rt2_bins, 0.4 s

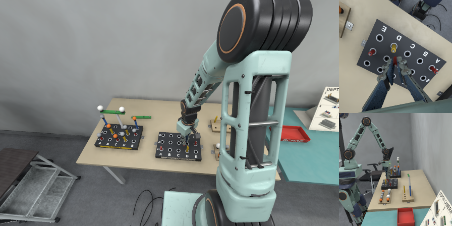R 384 79 103, 0 0 -100, -70 71 0, 10. Base. Camera -1 140 758, 67 5 -74, 7 -100 0

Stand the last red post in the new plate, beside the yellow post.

0 110 151 119 128 128 128 255 128 128 128
